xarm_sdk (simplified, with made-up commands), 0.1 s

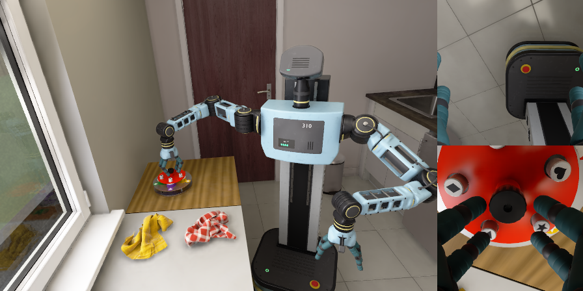R 184 -596 814, 0 0 -100, -81 59 0, 39, tips 18 -27 131, 19 27 131, -19 27 131, -19 -27 131. L 390 197 718, 0 0 -100, 0 -100 0, 112, tips 19 66 131, 19 -66 131, -19 -66 131, -19 66 131. Base. Camera 1167 157 1493, -82 -40 -42, -41 91 -8
right.set_servo_cartesian([184.2, -596.0, 814.2, -180.0, -0.1, -125.9])
right.set_gripper_position(294)
right.move_thumb(18.4, -27.4, 130.9)
right.move_index(18.6, 27.5, 131.2)
right.move_middle(-18.6, 27.4, 131.2)
right.move_ring(-18.6, -27.4, 131.1)
left.set_servo_cartesian([389.8, 197.3, 718.4, -180.0, 0.1, 0.0])
left.set_gripper_position(850)
left.move_thumb(18.6, 66.1, 131.0)
left.move_index(18.6, -66.1, 131.0)
left.move_middle(-18.6, -66.1, 131.0)
left.move_ring(-18.6, 66.1, 131.0)
base.move(0.0, 0.0, 0.0)

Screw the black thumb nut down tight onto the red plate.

right.set_servo_cartesian([184.0, -596.3, 814.4, -180.0, 0.0, -125.1])
right.move_thumb(18.4, -27.1, 130.8)
right.move_index(18.6, 28.1, 131.1)
right.move_middle(-18.6, 27.8, 131.6)
right.move_ring(-18.6, -27.4, 130.9)
left.set_servo_cartesian([389.9, 197.1, 718.5, -180.1, 0.1, 0.0])
base.move(-0.1, 0.0, 0.0)
